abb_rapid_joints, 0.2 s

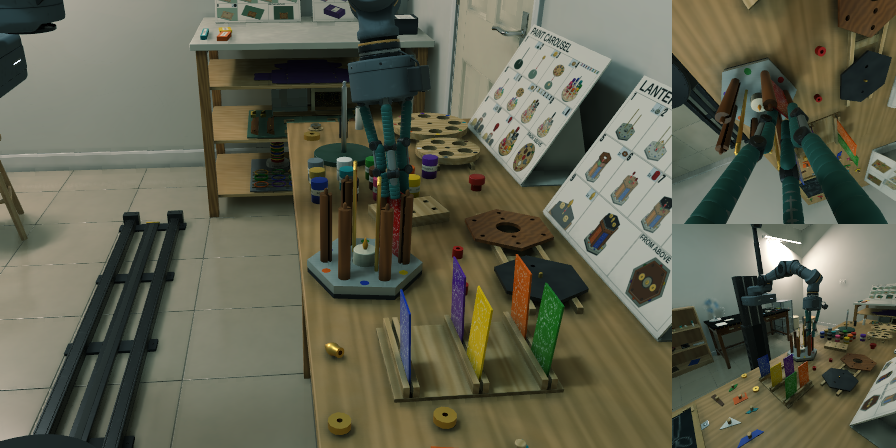R joints -8 11 73 45 -35 66 56, 752 -82 959, 10 -25 -96, 93 37 0, 19. Torso joints 891. Base. Camera 564 -1033 1360, 9 90 -43, 100 -10 0
MoveAbsJ [-8.0,11.4,72.5,45.5,-35.0,65.9,55.6], vmax, fine, tool0;
g_MoveTo 18.7;
Set_torso [891.4];
Set_base [0.0,0.0,0.0];

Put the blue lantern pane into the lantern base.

MoveAbsJ [-8.7,12.0,70.0,48.0,-34.9,65.8,55.3], vmax, fine, tool0;
Set_base [0.0,0.1,0.0];
